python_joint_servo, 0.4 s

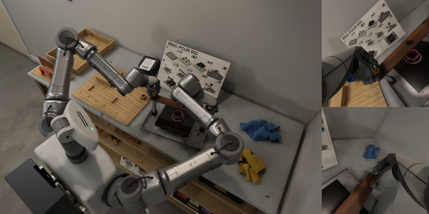R joints 90 51 -73 109 72 -114 130, 666 -194 1042, 0 1 -100, 50 -86 -1, 16, tips 16 35 133, 26 68 135, 6 67 134, -11 45 62. L joints 118 59 -107 132 68 -67 107, 583 96 1043, -1 1 -100, -100 -5 1, 17, tips 16 -35 134, 26 -69 136, 7 -67 135, -11 -46 61. Torso joints 647. Base. Camera -76 -501 2002, 49 41 -77, 63 -77 0
right.servo_j([1.565, 0.891, -1.273, 1.898, 1.258, -1.996, 2.275])
right.gripper.move(0.016)
right.move_thumb(0.016, 0.035, 0.133)
right.move_index(0.026, 0.068, 0.135)
right.move_middle(0.006, 0.067, 0.134)
right.move_ring(-0.011, 0.045, 0.062)
left.servo_j([2.065, 1.022, -1.872, 2.302, 1.185, -1.161, 1.859])
left.gripper.move(0.017)
left.move_thumb(0.016, -0.035, 0.134)
left.move_index(0.026, -0.069, 0.136)
left.move_middle(0.007, -0.067, 0.135)
left.move_ring(-0.011, -0.046, 0.061)
torso.move(0.647)
base.move(0.000, 0.000, 0.000)

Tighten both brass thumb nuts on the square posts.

right.servo_j([1.830, 0.754, -1.598, 1.566, 1.764, -2.011, 2.866])
right.gripper.move(0.002)
right.move_thumb(0.016, 0.037, 0.133)
right.move_index(0.026, 0.067, 0.135)
right.move_middle(0.006, 0.066, 0.134)
right.move_ring(-0.011, 0.045, 0.061)
left.servo_j([2.016, 1.170, -1.882, 2.251, 1.300, -0.675, 1.003])
left.gripper.move(0.004)
left.move_thumb(0.016, -0.036, 0.134)
left.move_ring(-0.011, -0.046, 0.062)
